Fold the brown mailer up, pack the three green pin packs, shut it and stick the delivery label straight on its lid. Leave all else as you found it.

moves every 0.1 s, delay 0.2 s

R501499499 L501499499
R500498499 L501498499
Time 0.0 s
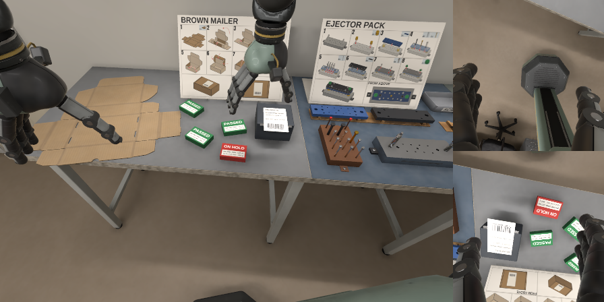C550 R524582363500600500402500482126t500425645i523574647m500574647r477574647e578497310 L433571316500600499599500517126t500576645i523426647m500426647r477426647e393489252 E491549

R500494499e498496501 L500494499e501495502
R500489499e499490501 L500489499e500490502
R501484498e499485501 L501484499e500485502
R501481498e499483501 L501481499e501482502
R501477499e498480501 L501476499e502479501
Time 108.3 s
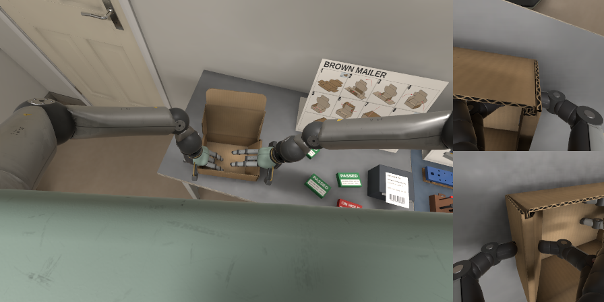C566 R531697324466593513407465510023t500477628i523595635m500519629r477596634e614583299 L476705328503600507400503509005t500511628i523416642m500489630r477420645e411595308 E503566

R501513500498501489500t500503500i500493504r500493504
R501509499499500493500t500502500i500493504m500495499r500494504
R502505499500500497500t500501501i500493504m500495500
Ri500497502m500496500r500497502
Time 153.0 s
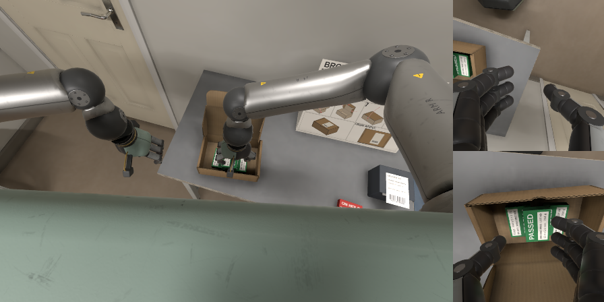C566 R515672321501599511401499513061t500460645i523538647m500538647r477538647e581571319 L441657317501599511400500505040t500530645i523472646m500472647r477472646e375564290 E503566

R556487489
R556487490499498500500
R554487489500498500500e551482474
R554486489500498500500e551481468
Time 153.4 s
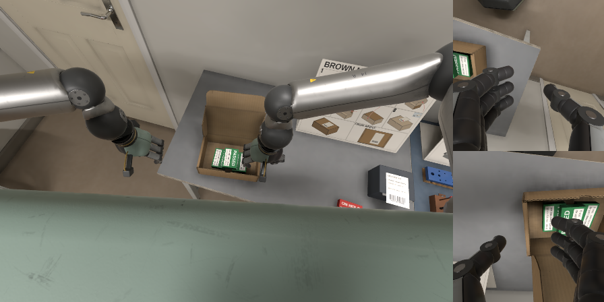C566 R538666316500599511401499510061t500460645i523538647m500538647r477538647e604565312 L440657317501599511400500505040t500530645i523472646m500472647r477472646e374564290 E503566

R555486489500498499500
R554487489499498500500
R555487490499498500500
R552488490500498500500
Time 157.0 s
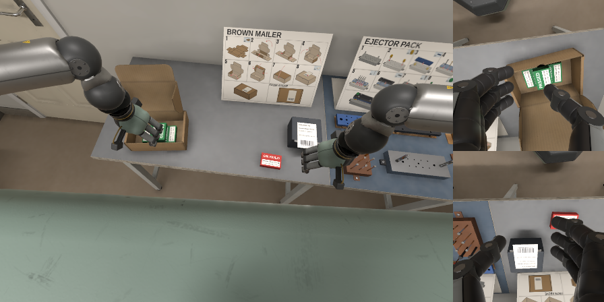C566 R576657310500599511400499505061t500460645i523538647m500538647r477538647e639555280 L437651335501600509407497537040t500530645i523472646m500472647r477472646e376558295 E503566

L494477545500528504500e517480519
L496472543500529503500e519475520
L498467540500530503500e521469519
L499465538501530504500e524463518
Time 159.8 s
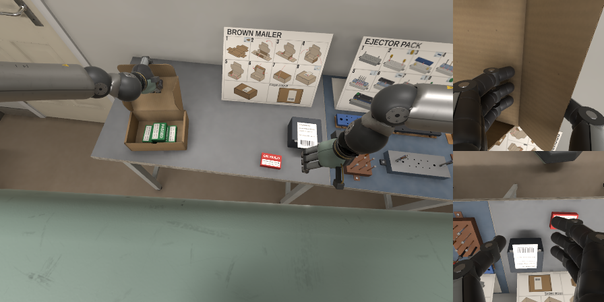C566 R576657311500599511400499505061t500460645i523538647m500538647r477538647e639555280 L434653396498558581499419558040t500531645i523474646m500474646r477472646e383560303 E503566

L497514494523499500500i500497501e520549499
L497516491520500500500i500496501m500496500e522549498
L497520486516500501500t500497500i500495502m500496501e521546493
L497519483511500501500i500494502r500498501e516539489
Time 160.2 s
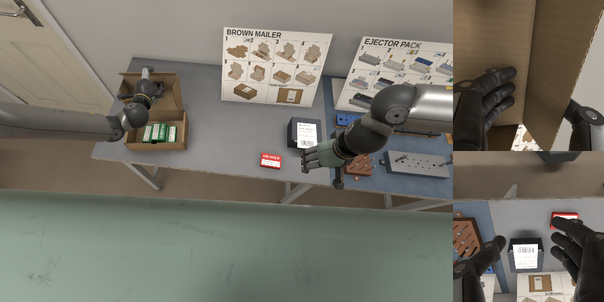C566 R575657310500599511400499505061t500460645i523538647m500538647r477538647e638555280 L433658394498527596499404527038t500530645i523476646m500474646r477474646e388582300 E503566

L498516481508500500500t500496500e511529489
L498511485i500493501m500496501
L498507492t500492498r500498501
Lt500493498i500501500m500501500r500501500
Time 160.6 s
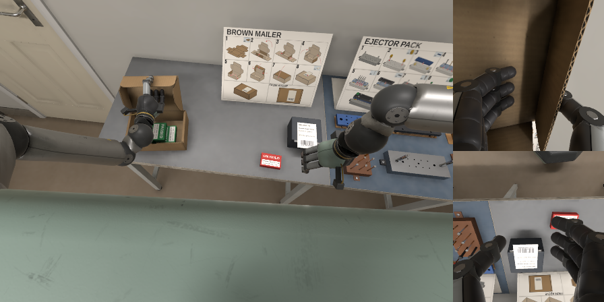C566 R576657311500599511400499505061t500460645i523538647m500538647r477538647e638555280 L433662388498516599500401516044t500534646i523474647m500473646r477473647e392593297 E503566

Lt500491497i500504499m500503499r500503499
Lt500487497i500507499m500505499r500505499
Lt500484496i500507499m500505499r500505499
Lt500483496m500505499r500505499
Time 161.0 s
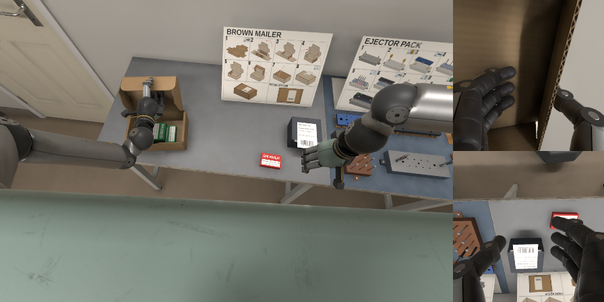C566 R576657311500599511400499505061t500460645i523538647m500538647r477538647e638555280 L433663387498516599500401516043t500535645i523476646m500475646r477475646e392594296 E503566

L499497488496500500500t500487497i500500499m500501500r500500499
L499487472490500500500t500500499i500487501m500488501r500488501
L499478463485501501500t500514501i500477502m500477502r500477502
L499469461481501500500t500519500i500476501m500476501r500476501
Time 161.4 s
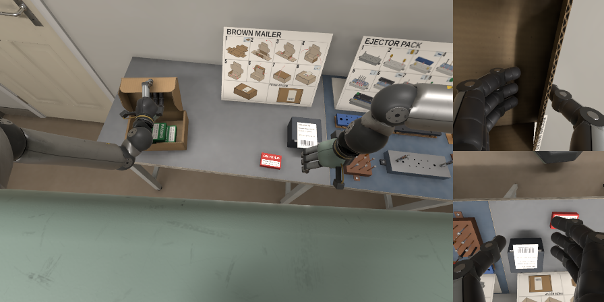C566 R575657310500599511400499505061t500460645i523538647m500538647r477538647e638555280 L433660382498522597499403522037t500531644i523478645m500476646r477476645e387589294 E503566

L501468467482501500500t500519500i500481500
L503471475485502500500t500510499
L503476481487502500500t500504500
L502477482487501500500i500498500
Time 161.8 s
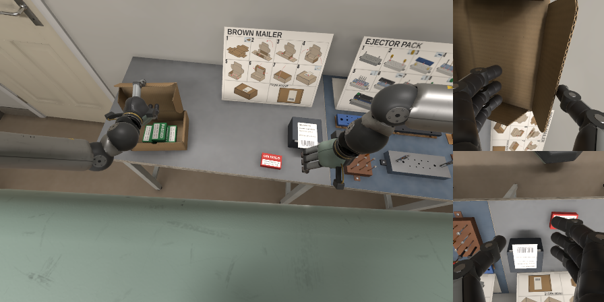C566 R576657310500599511400499505061t500460645i523538647m500538647r477538647e639555280 L434649368498547588499412547078t500549645i523454647m500453647r477454647e373572284 E503566

L503478488488501500500
L502481498490501500500e493476496
L500484506491501500500e500480507
L499484509490501500500e504481514
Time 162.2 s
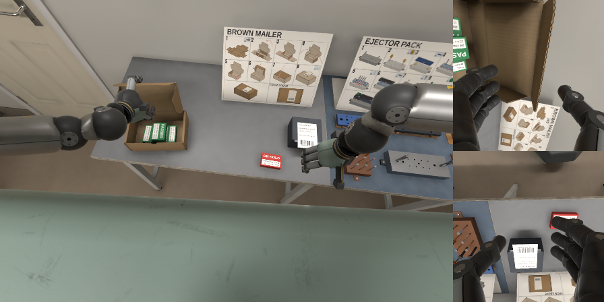C566 R576657311500599511400499505061t500460645i523538647m500538647r477538647e639555280 L434641363499561579499421561080t500550645i523452647m500453647r477453646e367561278 E503566

L499485508490501501500e507483518
L499485508490500501500e510484521
L499483511489500500500e512481523
L500473522483500500500
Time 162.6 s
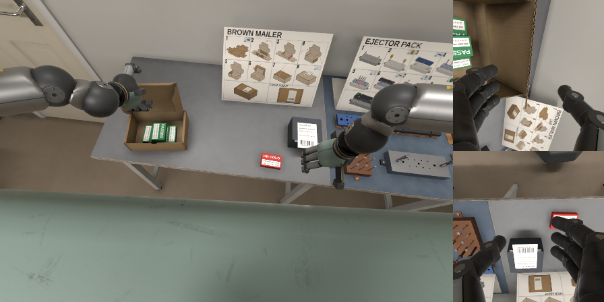C566 R576657310500599511400499505061t500460645i523538647m500538647r477538647e639555280 L434635366499570571499429570080t500550645i523452647m500452647r477453646e368556281 E503566

L499465532477500501500
L500476538474500501500
L502499538474500500500e547478550
L503511535477500500500e551483547
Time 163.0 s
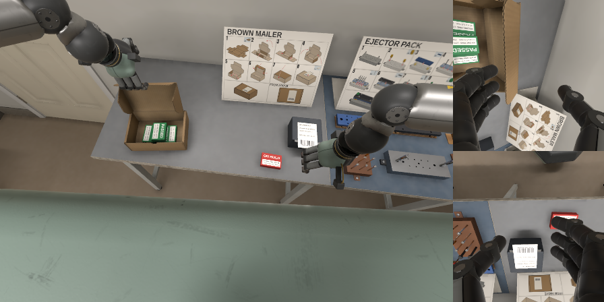C566 R576657311500599511400499505061t500460645i523538647m500538647r477538647e639555280 L433624379499589546499454589080t500550645i523452647m500452647r477452646e379544299 E503566

L501514530482500500500e552489541
L500519524484500500500e554495536
L499519521486500500500e558501533
L500519507488500500500
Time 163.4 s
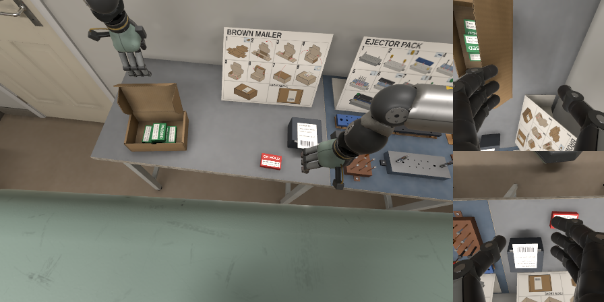C566 R576657310500599511400499505061t500460645i523538647m500538647r477538647e639555279 L433631391500599516498484599080t500550645i523452647m500452647r477452646e401538316 E503566

L500520489490500500500
L499519471493500501500
L498517459495500501500e481502492
L498515454495500500500e479501490
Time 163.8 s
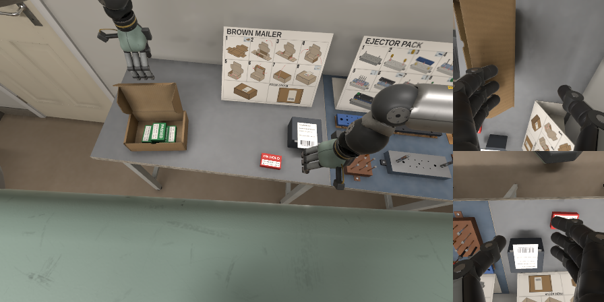C566 R575657310500599511400499505061t500460645i523538647m500538647r477538647e638554279 L433639388499600500498500600080t500550645i523452647m500452647r477452646e410541321 E503566

L499516454495500499500e481503490
L500519459495500499500e485508492
L500522464495500500500e488513494
L500525467495500500500e493516496
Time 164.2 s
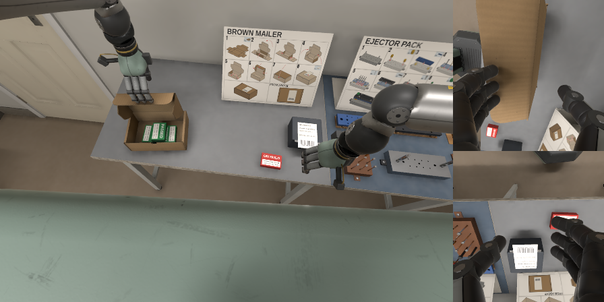C566 R576657310500599511400499505061t500460645i523538647m500538647r477538647e639554280 L433647370500600493498507600080t500550645i523453647m500452647r477452646e401542317 E503566

L500525469495500500500e494515498
L500515480e498508499
Lt500499500
L500501497499500500500t500498500
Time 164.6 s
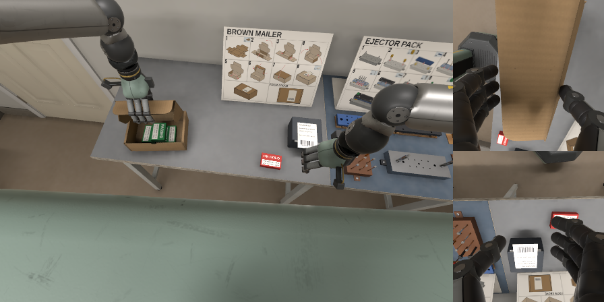C566 R576657310500599511400499505061t500460645i523538647m500538647r477538647e639555279 L434656358500599487498513599081t500551645i523452647m500452647r477452646e397547315 E503566

L500500498
hold
L499499498497500500500t500498500
L498495497489500500500
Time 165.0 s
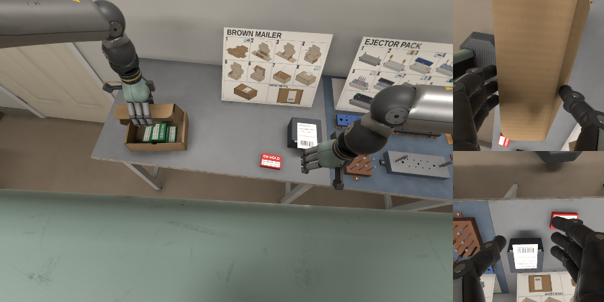C566 R576658310500599511400499505061t500460645i523538647m500538647r477538647e639555280 L434657357500599487498513599081t500551645i523452647m500452647r477452646e397548315 E503566

L498493497481500500500t500497500
L500501500480500500500
L500511502481499500500e566521526
L501516502e550519518
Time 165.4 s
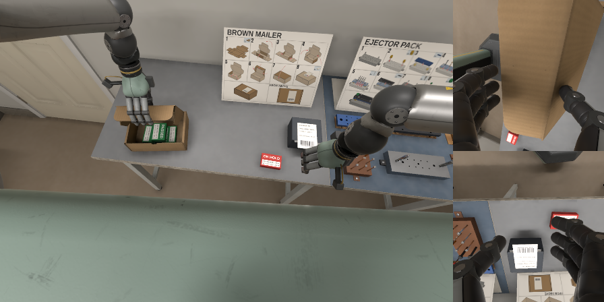C566 R576658310500599511400499505061t500460645i523538647m500538647r477538647e639555280 L433656357500594465498535594080t500550645i523452647m500452647r477452646e411550322 E503566

L501515502500500500500
L499512497504501500500
L498506496
hold
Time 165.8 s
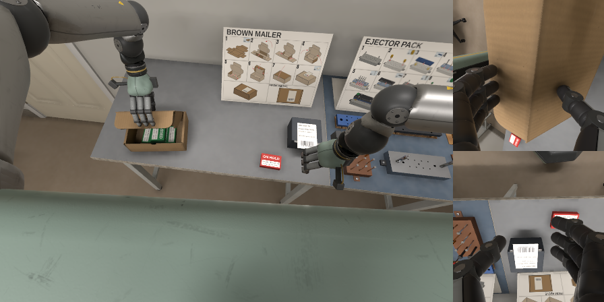C566 R575658310500599511400499505061t500460645i523538647m500538647r477538647e638555279 L433662358500591459498541591079t500548645i523452647m500452647r477452646e419555325 E503566

Lt500501501
hold
L498506496506500500500
L498513493516500500500t500501500e452501480
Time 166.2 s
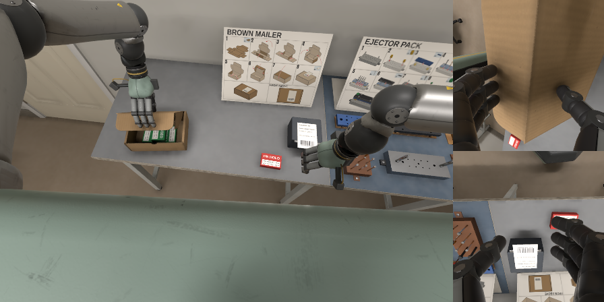C566 R576658310500599511400499505061t500460645i523538647m500538647r477538647e639555280 L433662358500591460498540591079t500548645i523452647m500452647r477452646e419555326 E503566

L498516495521499500500t500501500e450504477
L498518500520499499500i500501500e465507482
L500518506514500499500
L501520509509500500500
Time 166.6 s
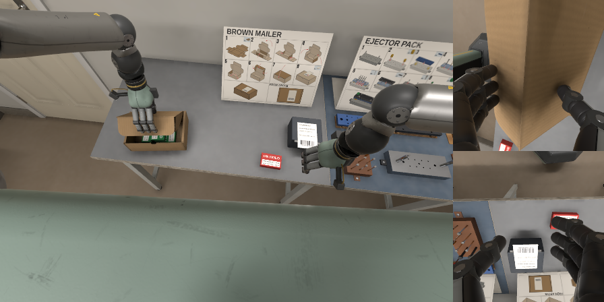C566 R576657310500599511400499505061t500460645i523538647m500538647r477538647e639555279 L433668357500598481498519598080t500549645i523451647m500452647r477452646e404555319 E503566

L501514509505500500500
L500507504i500502500
L500501501r500502501
Li500503500m500503501
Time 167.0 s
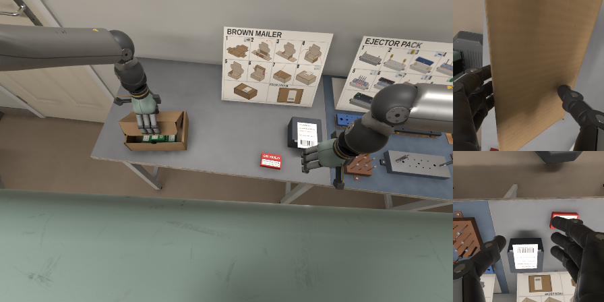C566 R576657310500599511400499505061t500460645i523538647m500538647r477538647e639555280 L433675360500600492498508600082t500549645i523450646m500450646r477450646e400558316 E503566

Li500504500r500503501
L500502498503500500500m500504500r500504500
L499506494506500500500i500504500m500504500r500504500
L499509491509500500500
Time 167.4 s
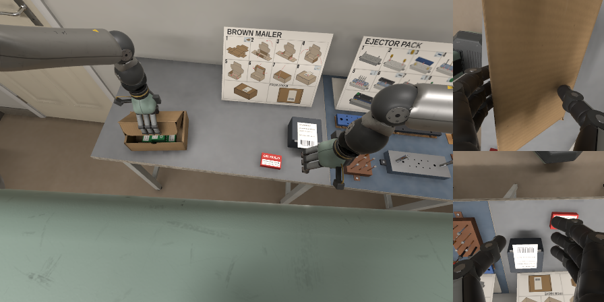C566 R576657310500599511400499505061t500460645i523538647m500538647r477538647e639555280 L433675360500600493498507600081t500549645i523451646m500450647r477450647e400558317 E503566

L499511490512500500500
L499511489512500500500m500503500
L499511490508500500500
L499509492504500500500t500498500i500502501
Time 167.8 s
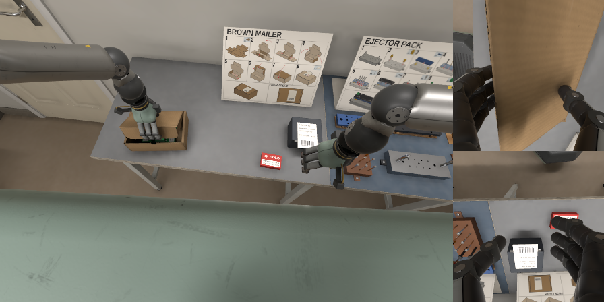C566 R576657310500599511400499505061t500460645i523538647m500538647r477538647e639555280 L433680356499600509499491600082t500552645i523452646m500452647r477452647e392560311 E503566

Lt500496500m500502500
L499503497500500500500t500494500
L499502497t500493500
Lt500492500
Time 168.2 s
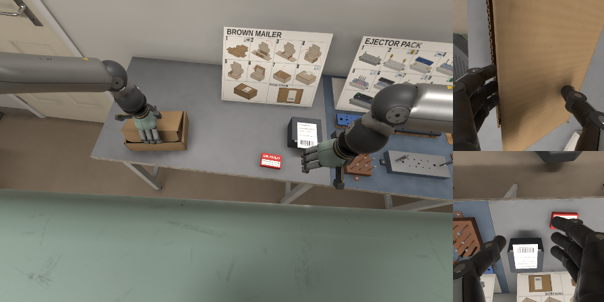C566 R576657310500599511400499505061t500460645i523538647m500538647r477538647e639555280 L433682355499599514498486599084t500554645i523452647m500452647r477452647e390561309 E503566

Li500501500m500501500r500501500
L499501496497501500500t500496501i500497500m500497500r500497500
L499501493495501500500t500500501i500492500m500492500r500492500
L498502491493501500500t500503502i500489500m500489500r500489500
L499503490491501500500t500503501
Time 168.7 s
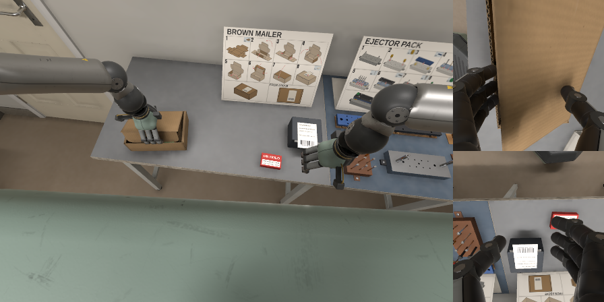C566 R576657310500599511400499505061t500460645i523538647m500538647r477538647e639555280 L433682355499599513499487599087t500555644i523450647m500450647r477450647e390561309 E503566

L499505490491500500500t500502501i500496500m500496500r500496500
L499507492492500500500
L499508493494500500500t500497501
L499508495496500500500
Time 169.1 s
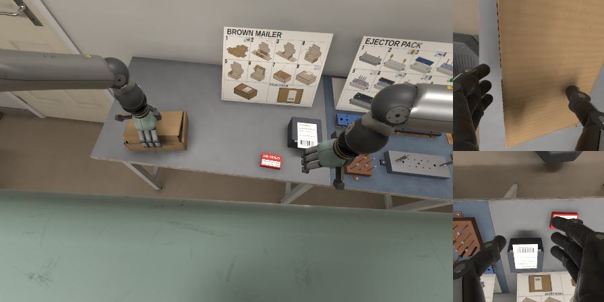C566 R576657310500599511400499505061t500460645i523538647m500538647r477538647e639555280 L433683352500600503499497600103t500562645i523442647m500442647r477442647e393562311 E503566

L499506496
Lt500495501
Lt500494501
hold
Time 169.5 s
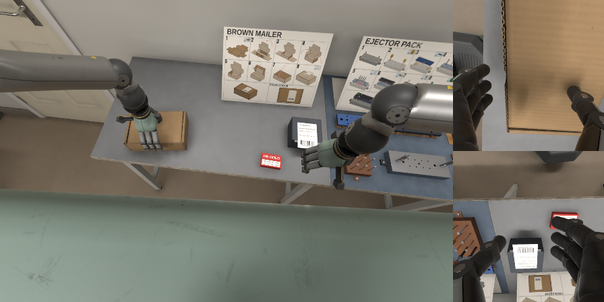C566 R576657310500599511400499505061t500460645i523538647m500538647r477538647e639555280 L433685351500600500499500600104t500563645i523442647m500442647r477442647e394563312 E503566

Li500499500r500499500
R501500504503508502500t500504500i500496500m500496500r500496500 L499491497t500493501i500502500m500503500r500503500
R503500512508521505500t500507500i500493500m500493500r500493500 L499475497t500491500i500506499m500507500r500506500
R505500516511529506500t500511500i500489500m500489500r500489500 L501466495499495500500t500490500i500509500m500510500r500510500
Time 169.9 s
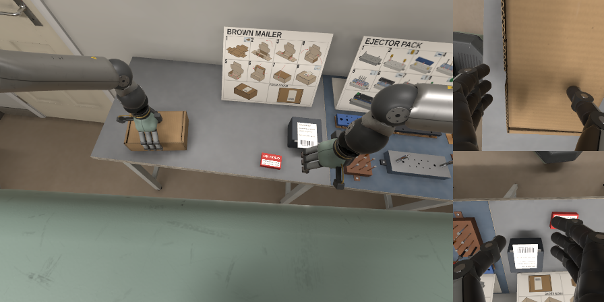C566 R576657311499599512401498510060t500460645i523538647m500538647r477538647e639555278 L433684350500600499499501600100t500559645i523441647m500442647r477442647e394563311 E503566

R506501517512531507500t500512500i500488500m500488500r500488500 L502469489500488499500t500491500i500511500m500511500r500511500
R505501518512531507500t500503500i500498500m500498500r500498500 L504475482501479499500t500493500i500511500m500512500r500511500e485488489
R505501519511531507500t500512497i500494499m500494499r500494499e501503497 L505482476501470499500t500495500i500511500m500512500r500511500
R504502517512531508500t500502500i500498500m500498500r500498500 L506485473502465498500t500495500i500511500m500512500r500512500
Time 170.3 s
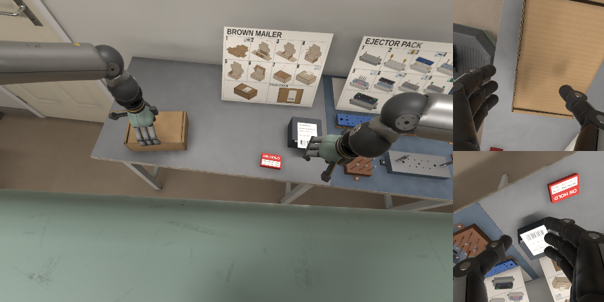C566 R578657320499596529416483551039t500471645i523527647m500527647r477527647e642557273 L434671347501600500481500598079t500550645i523453647m500454647r477453647e387556307 E503566

R503504514514529509500t500502500i500499500m500499500r500499500 L507486472502464497500t500493500i500511500m500512500r500512500
R501507507514525510500t500508498i500495499m500495499r500495499 L506487474501468498500t500492500i500512500m500512500r500512500
R500508500514519510500t500501500i500499500m500498500r500498500e507515473 L505488478501473498500t500491500i500512500m500512500r500512500
R501509497513516510500t500504499i500497499m500497499r500497499e509517467 L506489480501475498500t500491500i500512500m500512500r500512500
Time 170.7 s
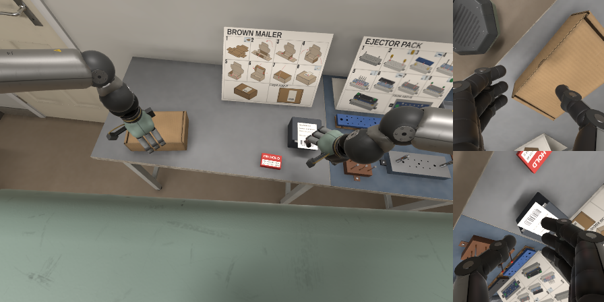C566 R579660327503589546449461577033t500475645i523525646m500525647r477525646e644561268 L437665335502600504435498576059t500544645i523465647m500468647r477467647e381556300 E503566

R501508497513514509500t500509498i500495499m500494499r500495499e505518471 L505490482501477499500t500490500i500512500m500512500r500512500
R500508498513512508500t500498501i500500501m500500501r500500501e502519478 L504492483501479499500t500488500i500512500m500512500r500512500
R501508498512512508500i500501501m500501501r500501501e498521486 L504492484501480499500t500487500i500512500m500511500r500512500
R500507497513511508500e495526492 L503492485501481499500t500487500i500506500m500506500r500506500
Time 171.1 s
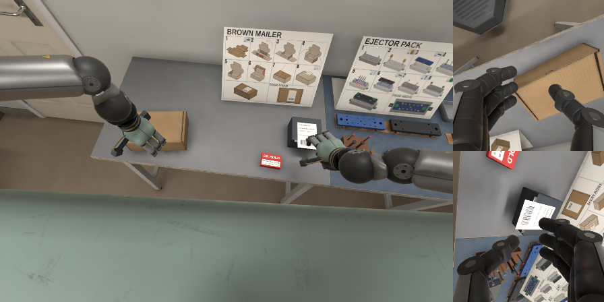C566 R579664327503579561474442577022t500481643i523521646m500520646r477521646e645569257 L439661328502600507413498549035t500534646i523479647m500481647r477480647e377556297 E503566

R499508497514512509500e490534495 L504492484501479498500t500487499i500506499m500504499r500505499
R500510496515514510500e485542495 L504491481501477498500t500487499
R499509496514514509500e483543494 L505491481501478499500t500497499m500503499r500503499
R500506496510509505500e487530495 L503494487500486499500t500492496i500506498m500506498r500506498
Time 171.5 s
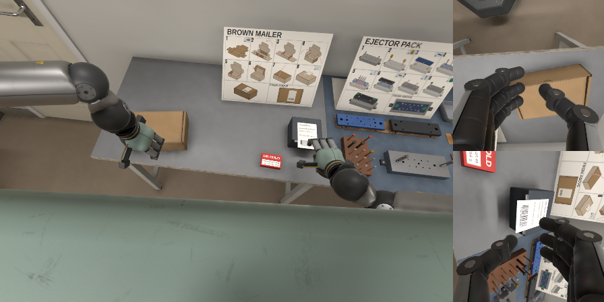C566 R580668326506568574498426568029t500476645i523523647m500523647r477523647e642582254 L441658321501599510402499518014t500520645i523487647m500488646r477488647e376556295 E503566

L501497496500495500500t500498500i500501500m500501500r500501500
L500499499500499500500t500497501m500499501
hold
Lt500501500m500499500
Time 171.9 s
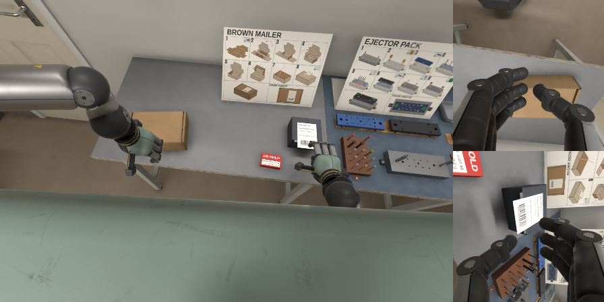C566 R580669325509562578507421561029t500476645i523523647m500523647r477523647e639589253 L442656318500599511400500505007t500515644i523490646m500491646r477490646e376556296 E503566

Lt500492497i500504499m500504499r500504499
R499499499 Lt500499500i500500501m500499500r500499500
R498499499 L499499499t500497499i500501500m500501500r500501500
L499500499t500494498i500503499m500503499r500503499
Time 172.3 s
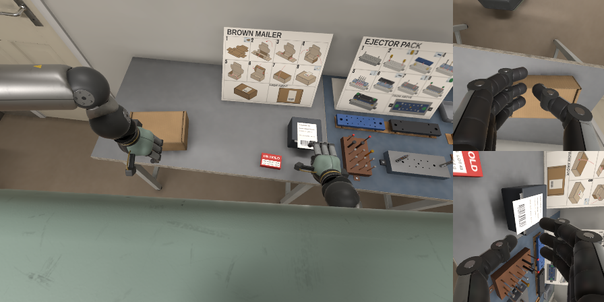C566 R580669325509561578507421561029t500476645i523523647m500523647r477523647e639590253 L442656318500599511400500506003t500512643i523491646m500491646r477491646e376556296 E503566

Lt500500501i500499500m500499501r500499501
Lr500498501
Lt500503502i500497501m500497501
R499507500506500499500
R499521503518500498500e476540496
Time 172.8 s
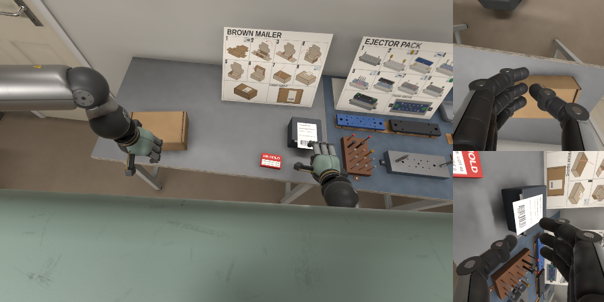C566 R579669325509561578507421561029t500476645i523523647m500523647r477523647e638590253 L442656318500599511400500506003t500511644i523490646m500490647r477490647e376556296 E503566

R499529504527500497500e464555485
R499529503528500496500e457556477
R499528502526500496500e452550477
R499524505522501497500e452543482
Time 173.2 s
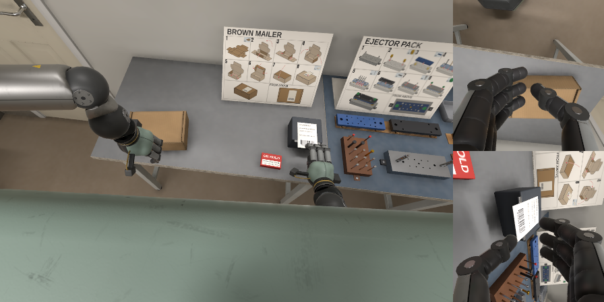C566 R579678328511537592505407537030t500476645i523523647m500523647r477523647e625609247 L442656318500599511400500506005t500512645i523489647m500489647r477489647e376556295 E503566

R500517509516501498500e460530489
R501510514e477516495
R503504517e492505498
R503501517500500500500e497502499
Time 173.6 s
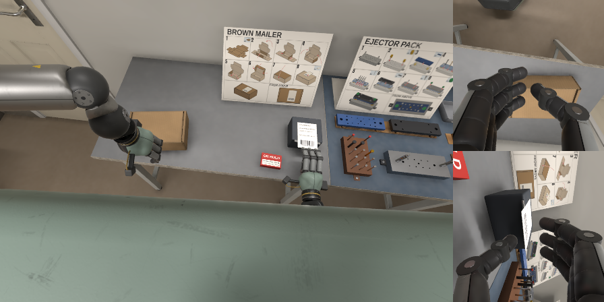C566 R579686331512510599501401510030t500476645i523523647m500523647r477523647e611622243 L442656318500599511400500506005t500512645i523489647m500489647r477489647e376556296 E503566

R502500514e497502499
R501500507
hold
hold
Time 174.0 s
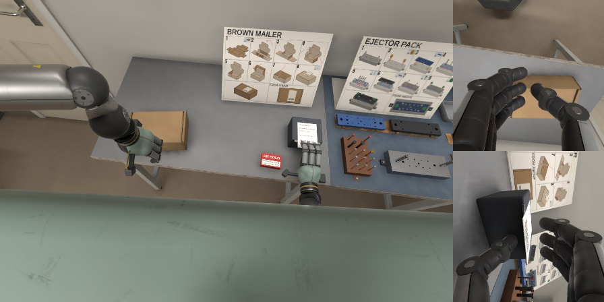C566 R580687338513508599501400508030t500476645i523523647m500523647r477523647e607624241 L442656318500599511400500506005t500512645i523489647m500489647r477489647e376556296 E503566

L500499499
hold
hold
R501500500
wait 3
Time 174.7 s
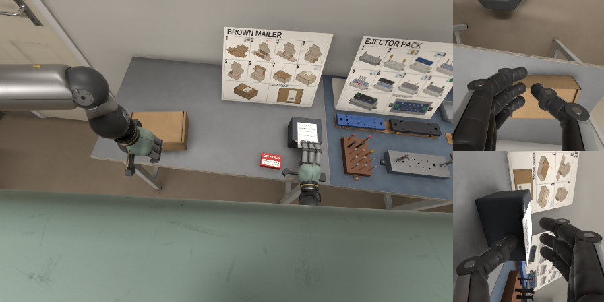C566 R581688339512509599501400509030t500476645i523523647m500523647r477523647e608624242 L442656318500599511400500506005t500512645i523489647m500489647r477489647e376556296 E503566

Rt500502500i500497500m500497500r500497500
Rt500505500i500495500m500494500r500495500
Ri500495500r500495500
Rt500505500i500495500m500494500r500495500
Rt500505500i500495500m500494500r500495500
Rt500505500i500495500m500494500r500495500
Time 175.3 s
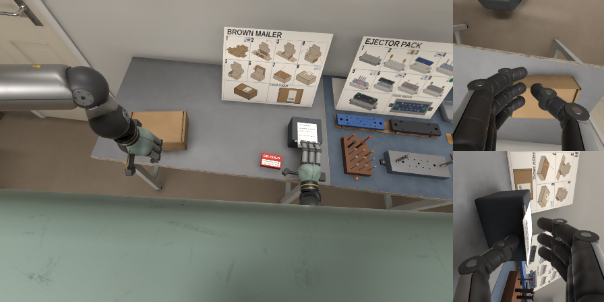C566 R581688339512509599501400508021t500479645i523519647m500518647r477518647e608624242 L442656318500599511400500506005t500512645i523489647m500489647r477489647e376556296 E503566

Rt500505500i500495500m500494500r500495500
Rt500505500i500495500m500494500r500495500
Rt500505500i500495500m500494500r500495500
Rt500505500i500495500m500494500r500494500
